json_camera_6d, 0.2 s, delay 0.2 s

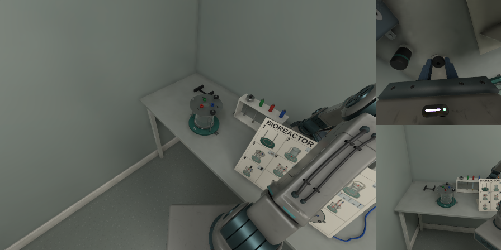R 520 68 815, -9 43 90, -94 25 -22, 29. Base. Camera 734, 0 -67 -74
{"arm": {"position": [0.520, 0.068, 0.815], "rotation": [0.316, 0.869, -0.380, -0.944, 0.249, -0.215], "gripper": 0.029}, "base": [0.000, 0.000, 0.000]}

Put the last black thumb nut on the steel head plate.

{"arm": {"position": [0.487, -0.016, 0.742], "rotation": [0.290, 0.876, -0.385, -0.954, 0.230, -0.195], "gripper": 0.023}, "base": [0.000, 0.000, 0.000]}
